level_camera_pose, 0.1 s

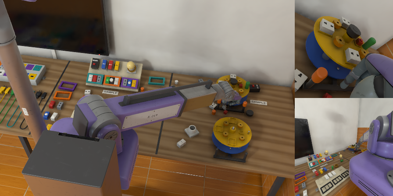R 413 1242 1142, 1 100 -1, 67 0 74, 11, tips 15 26 122, 15 69 123, 6 37 87, -8 31 79, -18 32 70. Base. Camera 1312, 0 72 69, 100 0 0
R603811536501600499567500574011t500500500i500500500m500500500r500500500l500500500 B500500500

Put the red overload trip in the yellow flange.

R603816536500600501563500577011m500499500
